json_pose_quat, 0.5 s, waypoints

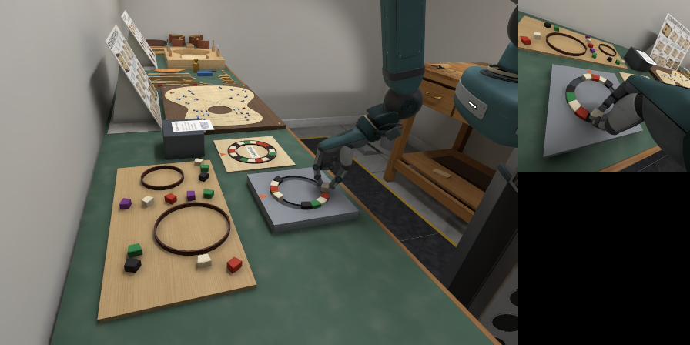R 388 130 51, 2 27 -96, 100 -4 1, 5, tips 15 34 124, 15 63 125, 6 45 65. Base. Camera 376 767 429, 23 -83 -51, -95 -31 6
{"arm": {"position": [0.388, 0.130, 0.051], "rotation": [0.092, -0.715, -0.686, -0.101], "gripper": 0.005, "thumb": [0.015, 0.034, 0.124], "index": [0.015, 0.063, 0.125], "middle": [0.006, 0.045, 0.065]}, "base": [0.000, 0.000, 0.000]}

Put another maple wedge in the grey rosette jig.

{"arm": {"position": [0.384, 0.145, 0.046], "rotation": [0.105, -0.715, -0.682, -0.117], "gripper": 0.000, "thumb": [0.016, 0.040, 0.123], "index": [0.016, 0.056, 0.124]}}
